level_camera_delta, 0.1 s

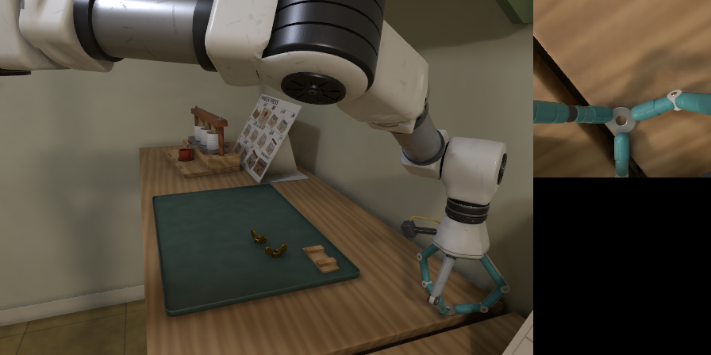R 322 446 532, 0 100 0, 71 -1 71, 22, tips 0 -17 166, 16 8 167, -16 9 167. Base. Camera 426, 0 32 95, 100 -1 0

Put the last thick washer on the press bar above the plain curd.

R497488503500500500485t500501500i495498498m506497498 B500500500
